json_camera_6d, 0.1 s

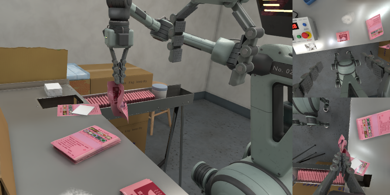R -93 -65 796, -4 93 35, -91 11 -40, 2. L 93 -43 389, -8 91 42, -62 -37 69, 116. Camera 1121, 9 -94 -34
{"right": {"position": [-0.093, -0.065, 0.796], "rotation": [0.411, 0.338, -0.847, -0.911, 0.110, -0.398], "gripper": 0.002}, "left": {"position": [0.093, -0.043, 0.389], "rotation": [-0.782, 0.204, -0.589, -0.618, -0.371, 0.693], "gripper": 0.116}}

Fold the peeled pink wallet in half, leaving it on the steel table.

{"right": {"position": [-0.105, -0.080, 0.781], "rotation": [0.411, 0.342, -0.845, -0.910, 0.098, -0.403], "gripper": 0.000}, "left": {"position": [0.078, -0.040, 0.409], "rotation": [-0.719, 0.311, -0.621, -0.691, -0.415, 0.592], "gripper": 0.109}}
